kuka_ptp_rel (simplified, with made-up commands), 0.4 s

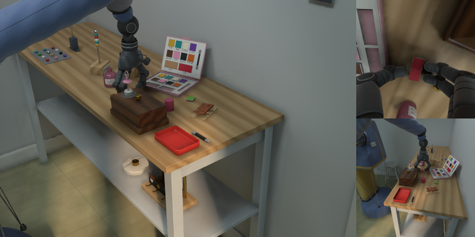R joints 121 30 -124 113 -64 18 -30, 708 -138 12, 0 1 -100, -95 -33 0, 35, tips 0 -29 159, 15 28 160, -15 28 160. Torso joints 489. Base. Camera 12 -1457 717, 49 72 -49, 82 -58 -3

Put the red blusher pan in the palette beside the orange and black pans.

PTP_REL {A1 -0.20, A2 0.04, A3 -0.05, A4 0.01, A5 0.07, A6 -0.22, A7 -0.03}
GRIP(21.2)
SET_thumb({thumb_x 0.0, thumb_y 2.0, thumb_z -0.1})
SET_index({index_x 0.0, index_y -6.1, index_z -0.1})
SET_middle({middle_x 0.0, middle_y -5.4, middle_z -0.1})
